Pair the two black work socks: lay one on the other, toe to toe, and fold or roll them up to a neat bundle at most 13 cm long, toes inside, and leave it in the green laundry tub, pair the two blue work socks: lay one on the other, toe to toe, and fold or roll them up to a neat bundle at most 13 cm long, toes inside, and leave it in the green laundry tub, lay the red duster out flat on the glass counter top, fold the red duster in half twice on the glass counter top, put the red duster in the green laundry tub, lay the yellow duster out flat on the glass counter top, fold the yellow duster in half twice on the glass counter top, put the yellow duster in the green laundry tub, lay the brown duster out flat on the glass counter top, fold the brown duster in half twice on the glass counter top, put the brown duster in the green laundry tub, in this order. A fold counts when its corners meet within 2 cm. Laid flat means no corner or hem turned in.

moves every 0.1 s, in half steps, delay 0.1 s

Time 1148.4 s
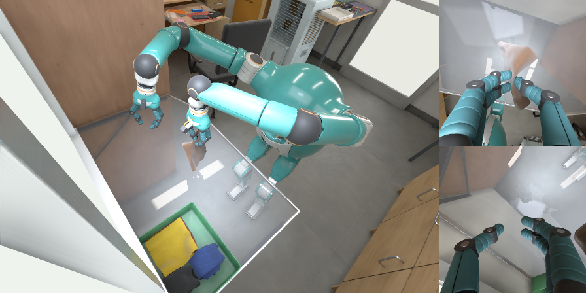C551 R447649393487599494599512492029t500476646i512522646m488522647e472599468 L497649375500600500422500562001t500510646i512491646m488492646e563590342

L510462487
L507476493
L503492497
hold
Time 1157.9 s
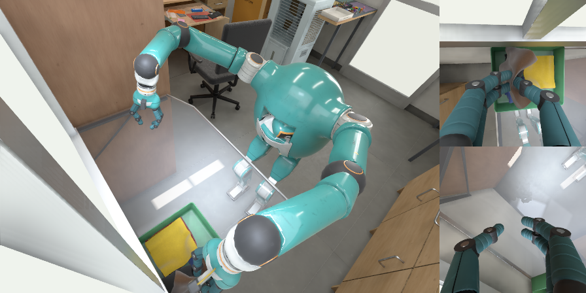C551 R447649393487599494599512492029t500476646i512522646m488522647e472599468 L506638264467594490440487579000t500508645i512491647m488492646e585600311

hold
L500500500
hold
hold
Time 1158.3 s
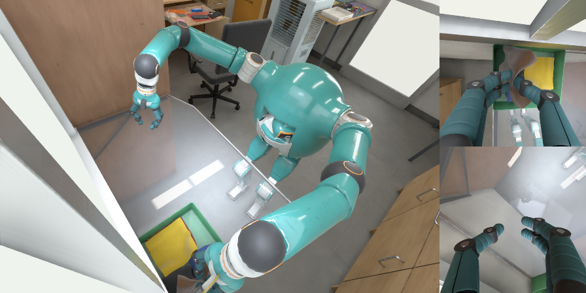C551 R447649393487599494599512492029t500476646i512522646m488522647e472599468 L507638264467594491438486577000t500508645i512491647m488492646e585600311

hold
hold
hold
hold
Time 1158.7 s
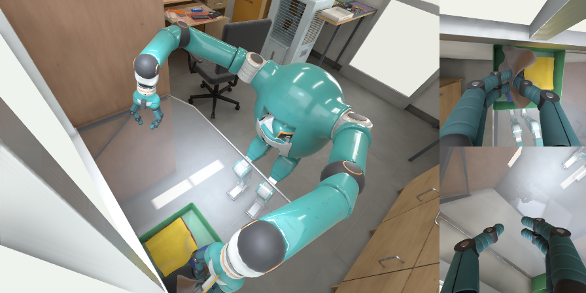C551 R447649393487599494599512492029t500476646i512522646m488522647e472599468 L507638264467594491438486577000t500508645i512491647m488492646e585600312

hold
L511498491499502499500
L523494480
L528492474496504499500
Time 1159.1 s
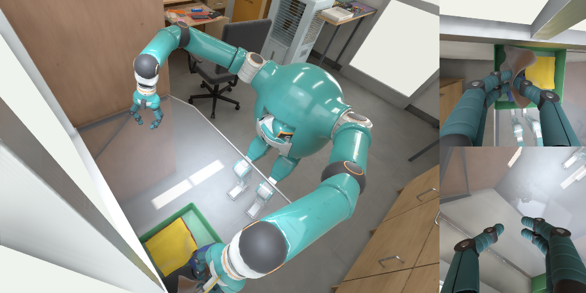C551 R447649393487599494599512492029t500476646i512522646m488522647e472599468 L508638263468594491439487578000t500508645i512491647m488492646e586600311

L528492474496504499500
L527494476497504497500
L527496476497504497500
L525500477
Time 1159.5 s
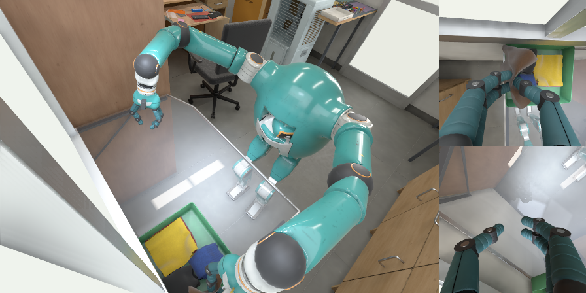C551 R447649393487599494599512492029t500476646i512522646m488522647e472599468 L514636258469594489441490580000t500508645i512491647m488492646e589599309

L525504477
L524506476
L524506476
L521510479
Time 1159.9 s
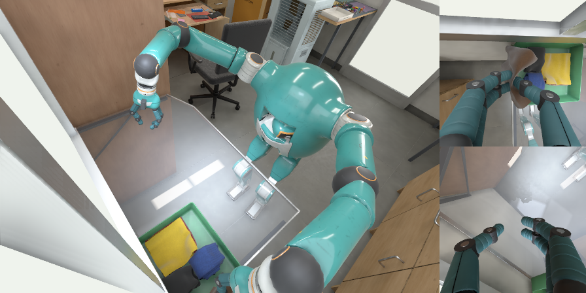C551 R447649393487599494599512492029t500476646i512522646m488522647e472599468 L520637253469595489442490581000t500508645i512491647m488492646e591600308

L518514482
L514520486
L508526491
L500530500
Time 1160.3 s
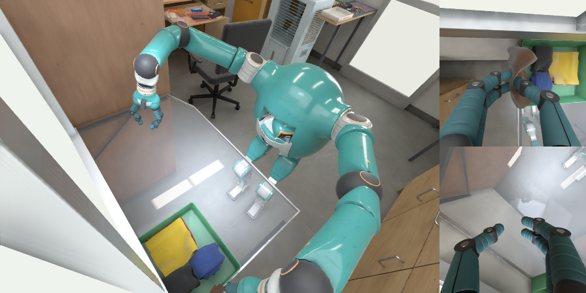C551 R447649393487599494599512492029t500476646i512522646m488522647e472599468 L523640249469595489442491581000t500508645i512491647m488492646e594601306

L494528506
L490520513
L486514520
L482510524
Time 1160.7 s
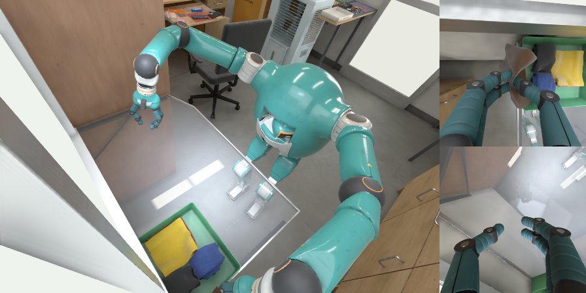C551 R447649393487599494599512492029t500476646i512522646m488522647e472599468 L522646251469595489442491581000t500508645i512491647m488492646e597604304

L479506527e499492501
L476504527
L477502528
L479506527501500499500
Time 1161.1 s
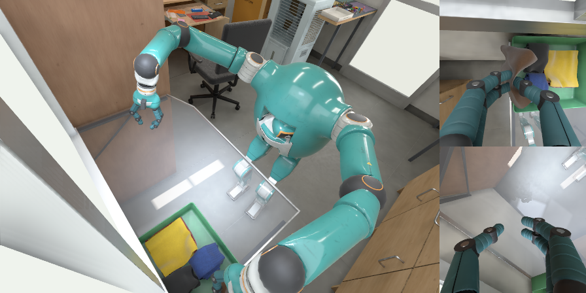C551 R447649393487599494599513492029t500476646i512522646m488522647e472599468 L517647256469594489442491581000t500508645i512491647m488492646e597603304

L477504526500500497500
L476504527
L477504528500502497500
L479504527499502496500
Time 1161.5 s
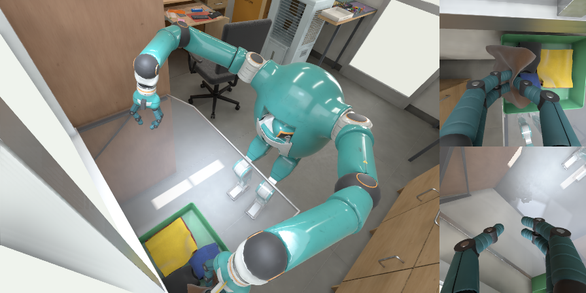C551 R447649393487599494599512492029t500476646i512522646m488522647e472599468 L512648262471595489441492581000t500508645i512491647m488492646e594603305

L479504527
L477504528499500499500
L476504530500500497500
L476506530
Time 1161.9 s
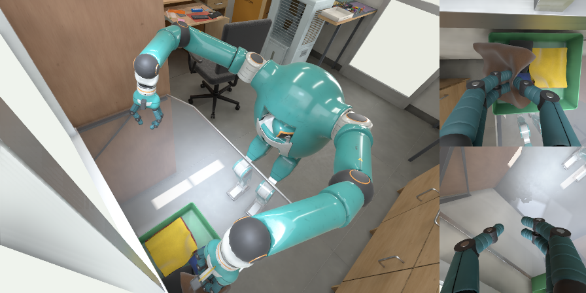C551 R447649393487599494599513492029t500476646i512522646m488522647e472599468 L507649268473595488442494581000t500508645i512491647m488492646e591603307

L475508531
L475508531
L473508533
L473508533
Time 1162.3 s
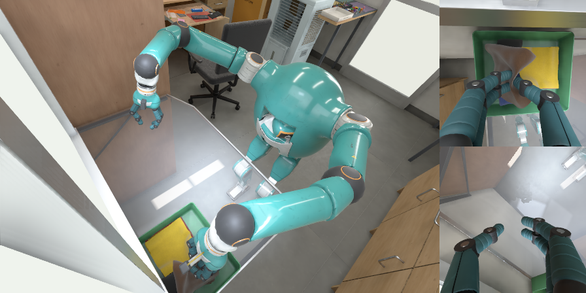C551 R447649393487599494599513492029t500476646i512522646m488522647e472599468 L502650275474596488442494581000t500508645i512491647m488492646e586603310

L476508530
L485506518
L494502506
hold
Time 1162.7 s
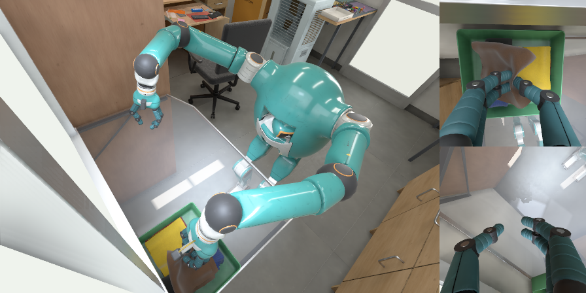C551 R447649393487599494599512492029t500476646i512522646m488522647e472599468 L497652280474596488442494581000t500508645i512491647m488492646e583604312

hold
hold
L493504510
L486510517
L482514521
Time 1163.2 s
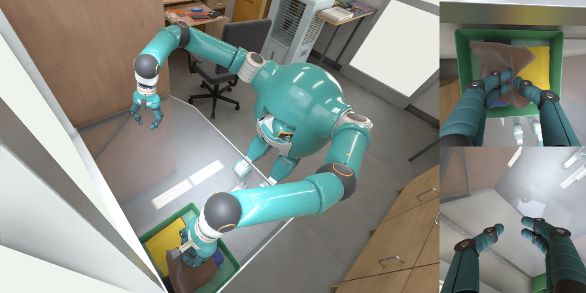C551 R447649393487599494599513492029t500476646i512522646m488522647e472599468 L496653282473596488442494581000t500508645i512491647m488492646e582604313

L483514520
L483512520
L483514520
L486514517499500499500
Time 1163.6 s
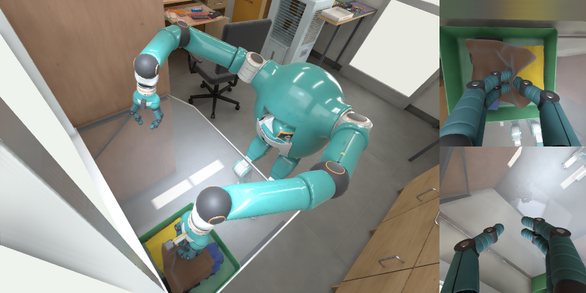C551 R447649393487599494599513492029t500476646i512522646m488522647e472599468 L493655285473596488442494581000t500508645i512491647m488492646e580605314

L486516517
L487514516499500496500
L489516514
L489516514500500497500
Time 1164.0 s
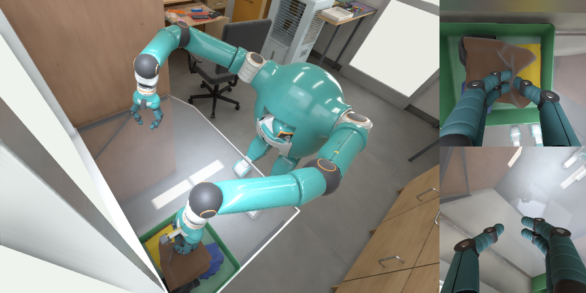C551 R447649393487599494599513492029t500476646i512522646m488522647e472599468 L490659289476596487442496581000t500508645i512491647m488492646e576607317

L490518513500500497500
L490516513500500497500
L492514509
L493516507
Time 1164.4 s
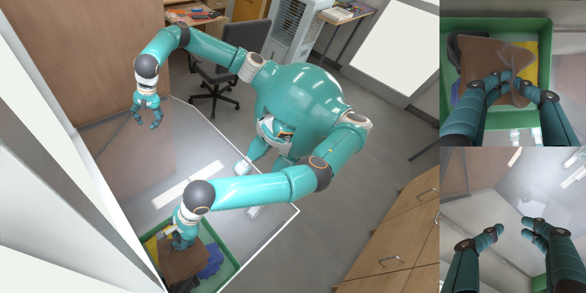C551 R447649393487599494599513492029t500476646i512522646m488522647e472599468 L488662292477597487442497581000t500508645i512491647m488492646e573609320

L496514504
L499510504
hold
L500500500
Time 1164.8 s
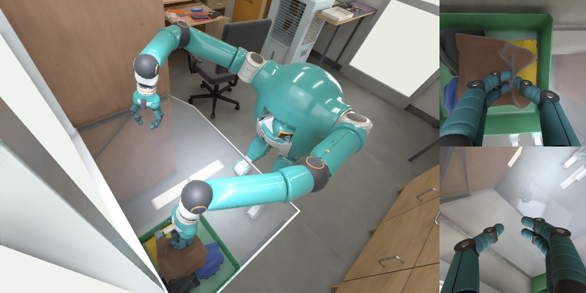C551 R447649393487599494599512492029t500476646i512522646m488522647e472599468 L487665293477597487442497581000t500508645i512491647m488492646e572610320

hold
Lt500477487i500518491m500516492
Lt500487492i500509495m500507496
Lt500507499i500492499m500491500
Lt500521500i500481500m500480501
Lt500524501i500478501m500478502
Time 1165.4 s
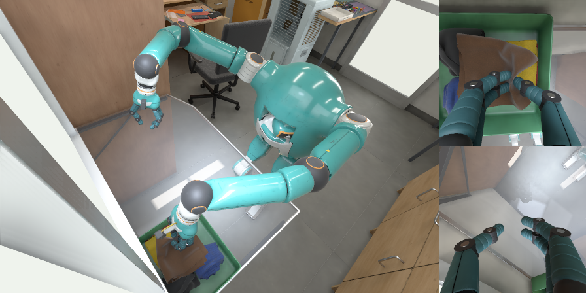C551 R447649393487599494599512492029t500476646i512522646m488522647e472599468 L487665293477597487442497581006t500511644i512488646m488488645e572610320

Lt500517501i500485501m500485501
Lt500507500
Lt500501500m500498500
L499500501
hold
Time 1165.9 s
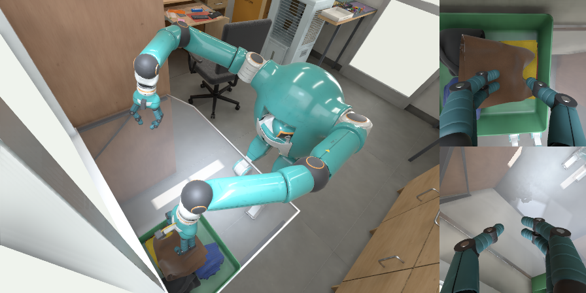C551 R447649393487599494599512492029t500476646i512522646m488522647e472599468 L487665293477597487442497581045t500532646i512470647m488470647e572610320

L499498501
hold
hold
L499500501
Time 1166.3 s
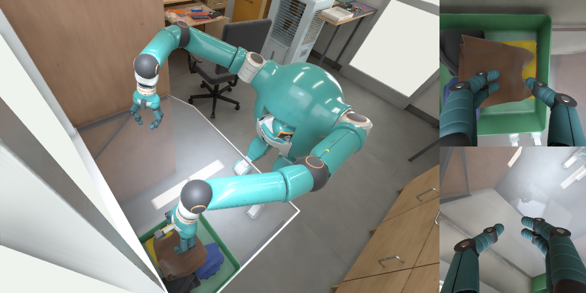C551 R447649393487599494599512492029t500476646i512522646m488522647e472599468 L487664293477597487442497581044t500531646i512470647m488470647e572610321

hold
hold
L500498500
L500490500
L500484500
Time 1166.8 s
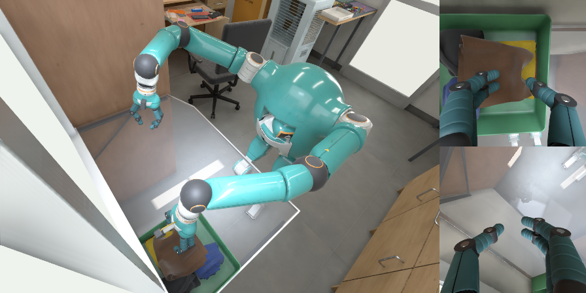C551 R447649393487599494599512492029t500476646i512522646m488522647e472599468 L486664293477597487442497581044t500531646i512470647m488470647e572610321

L500482503
L501482501
L501478499
L503478497
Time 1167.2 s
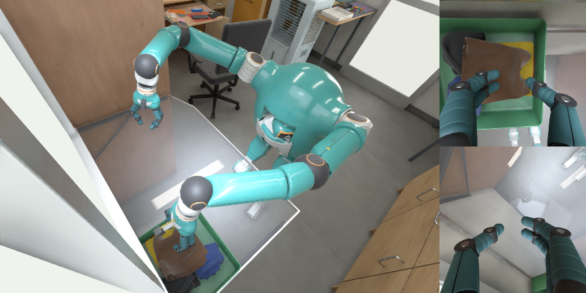C551 R447649393487599494599512492029t500476646i512522646m488522647e472599468 L487661293477597487442497581044t500531646i512470647m488470647e572608321

L506476497500498500500
L510474493500496500500
L513470490499496501500
L513468490499496501500
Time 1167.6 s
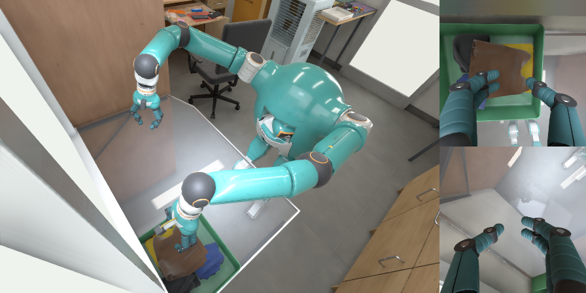C551 R447649393487599494599512492029t500476646i512522646m488522647e472599468 L488655292478597487440497580044t500531646i512470647m488470647e573605320

L514468489501494501500
L513468490501494501500
L513468490
L513470490499496501500
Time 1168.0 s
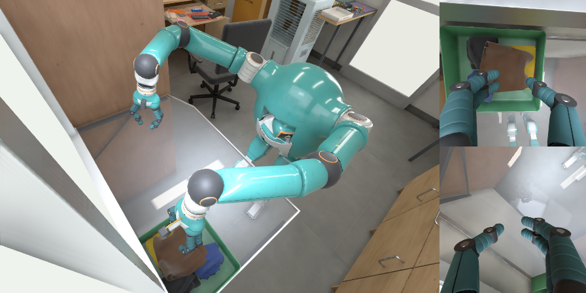C551 R447649393487599494599512492029t500476646i512522646m488522647e472599468 L491647290477596486437496578044t500531646i512470647m488470647e576601319

L508482491
hold
hold
hold
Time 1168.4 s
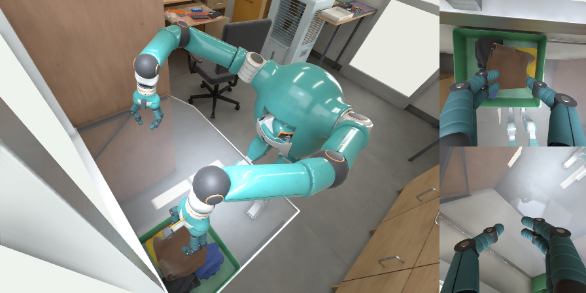C551 R447649393487599494599512492029t500476646i512522646m488522647e472599468 L492644288476596485436496577044t500531646i512470647m488470647e577600318

hold
hold
L518504504503500497500
L537506508503500494500
L547506510503500492500
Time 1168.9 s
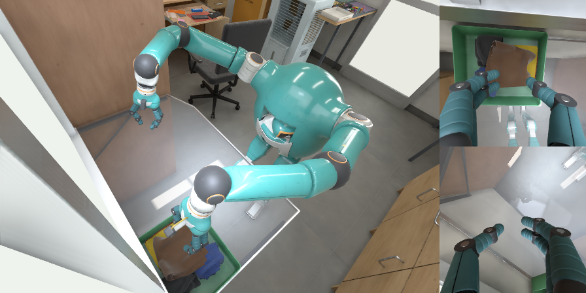C551 R447649393487599494599512492029t500476646i512522646m488522647e472599468 L496645289478597486436497577044t500531646i512470647m488470647e581599315

L547506510503500492500
L544508510504500493500
L545508508504500493500e538488479
L545506508504500493500
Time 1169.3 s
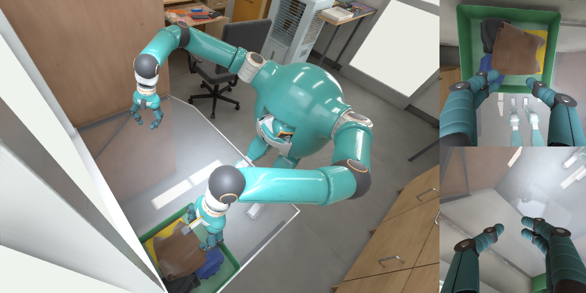C551 R447649393487599494599512492029t500476646i512522646m488522647e472599468 L506647292484598488436498577044t500531646i512470647m488470647e589597310

L544504510504500493500
L544508510504500493500
L541506510504500493500
L525504506
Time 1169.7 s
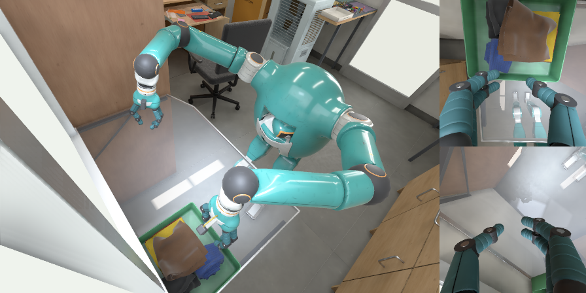C551 R447649393487599494599512492029t500476646i512522646m488522647e472599468 L514648294488599491436499577044t500531646i512470647m488470647e595596307

L508502503500500497500
hold
hold
L500506486496500496500
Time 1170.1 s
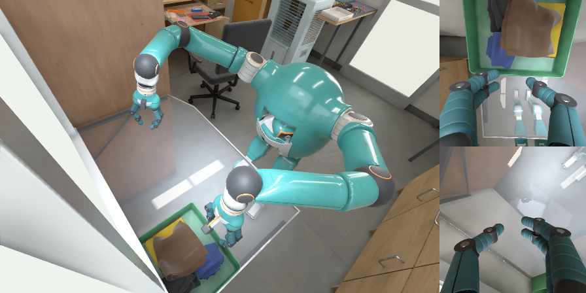C551 R447649393487599494599512492029t500476646i512522646m488522647e472599468 L516648294489599491436500577044t500531646i512470647m488470647e597596306

L500516475491500492500
L497520472490498490500
L497520472489498489500
L499520473489500489500
